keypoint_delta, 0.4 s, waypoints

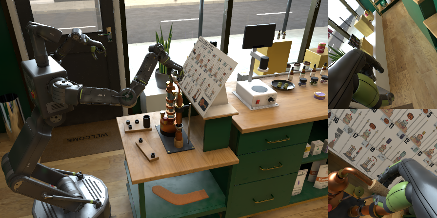R 57 669 1472, 2 100 -2, 96 -1 28, 17, tips 16 30 124, 23 62 126, 6 62 125, -10 43 56, -22 42 51. L -454 691 1936, 16 98 8, -89 18 -42, 31, tips 15 -15 124, 15 -78 125, 6 -43 74, -10 -40 66, -21 -39 59. Base. Camera 1074, 0 50 86, 100 1 0

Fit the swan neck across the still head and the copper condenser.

R500505500516499504484500495t502517495i500491497m499493498r500499500l500500500 L500500500t500500500i500499500m500500499r500500500l500500500 B500500500
